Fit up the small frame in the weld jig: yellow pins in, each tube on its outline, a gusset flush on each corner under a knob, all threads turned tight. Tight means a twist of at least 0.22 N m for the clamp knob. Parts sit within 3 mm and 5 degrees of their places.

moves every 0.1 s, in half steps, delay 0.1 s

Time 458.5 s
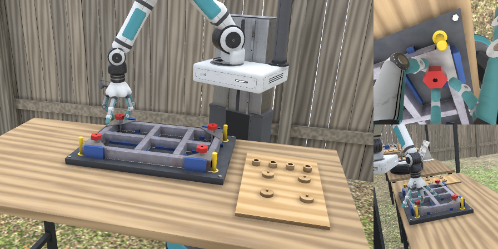C520 R429627620501600500600499509050t500467646i613463629m519527646r481527646l388463629e486482634

hold
Rt500502500m499498500r501498500
Rt500506500m497496500r503495500
R502498501500502500500t500509500m495493500r505493500
R502498501500506500500t500504500m498497500r503496500
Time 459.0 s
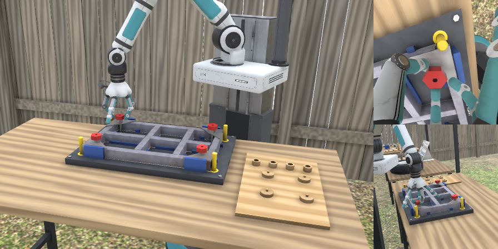C520 R429627620501600500600499508043t500471646i613463629m518524646r482524647l388463629e486482634

R502498501500512500500t500499500m497496500r503496500
R503498502500522500500t500501499m499499500r501499500
R503498502500542503500t500512495i498501502m495493497r505493496l502501502
R502498501502572501500t500521490i495502504m491488493r509487492l506502505
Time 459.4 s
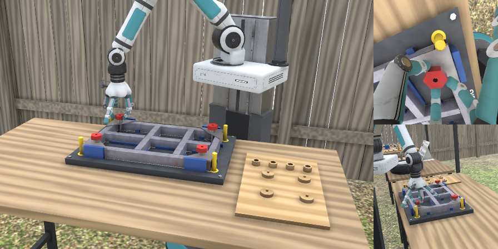C520 R429627620501600500600499494037t500472647i613464629m515520646r485521647l388463629e486481634

R502498501500594500500t500523488i494502505m490486490r511483489
R502498501500602500500t500524487i494502505m489485490r511480488l506502505
R502498501500602500500t500526484i494502505m486483487r512477485l506502505
R502498501500602500500t500529481i494502505m485481485r514474482l506502505
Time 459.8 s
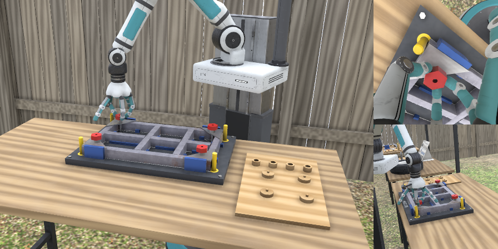C520 R429627620500600500572500431031t500476645i606466634m514518645r488521646l394465635e486482634

R502498501500602500500i494502504m485480485l506502504
R500498500500602500500i493502504l506502504
R500496500500602500500i493502504l506502504
R500496503500602500500i493502504m484481485r513474482l506502504
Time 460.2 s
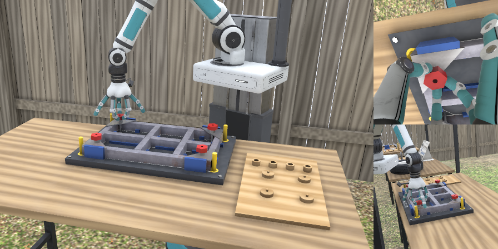C520 R429627620500600500503500400031t500477645i598468640m514518645r488521646l401468640e486482634

R500498503500602500500
R500498503500602500500i495502503r513473482
R500496503502602501500i495501503r512473482
R499498504502602501500
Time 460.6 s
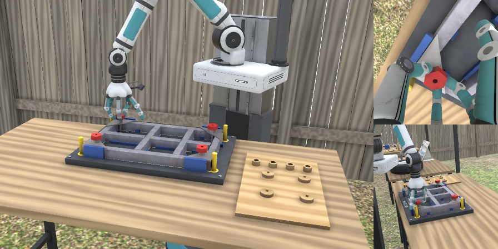C520 R429628620500600500432500426031t500477645i592470643m514518645r488521646l406469643e486481633

R499498504500602500500
R501496506500602500500
R501498506500604500500
R501498506500604500500
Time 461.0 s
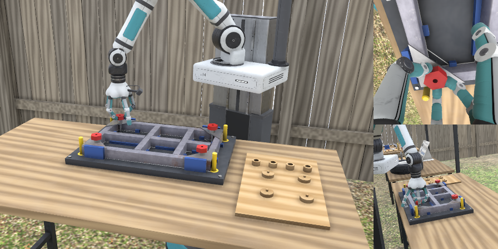C520 R429628619500600500400500505031t500477645i589471645m514518645r488521646l406469644e486482633

R503496507500602500500
R504496505500602500500m483482485r511472482
R504498505500602500500
R504498505500602500500
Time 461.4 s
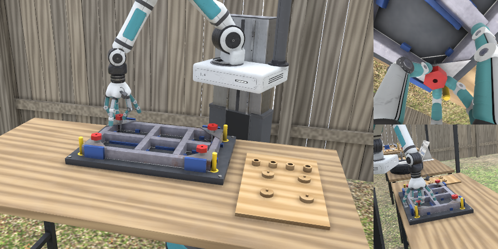C520 R429628619500600500426500567031t500477645i589471645m513518645r488521646l406469644e486482633

R505496506500602500500
R505498506500602500500
R507498505501602498500
R507496505501602498500
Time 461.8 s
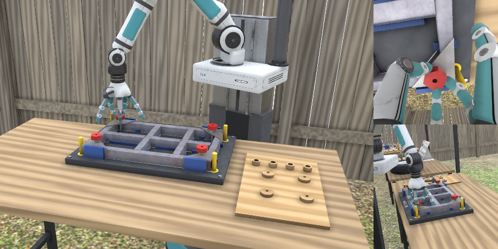C520 R428628620500600500494500600030t500476645i589471645m513518645r487520646l406469644e486482633

R508498503500602500500
R506498502500604500500
R506496502501604498500
R506496502501602498500
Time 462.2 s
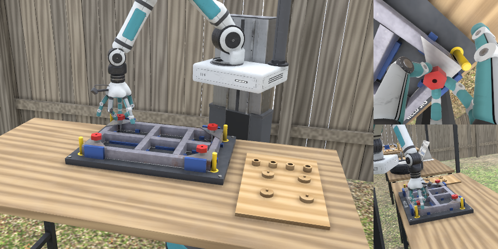C520 R428628620500600500566500575030t500477645i589471645m512518645r487520646l406469644e486482634

R507498500500582500500
R506496499500542500500
hold
hold
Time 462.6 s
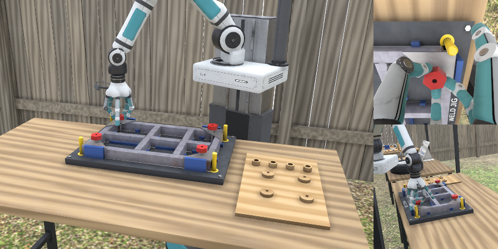C520 R429628620500600500593500536030t500477645i589471645m512518645r486520646l406469644e486482634

R503498500500500500500
Rm484483486r512472481
hold
hold
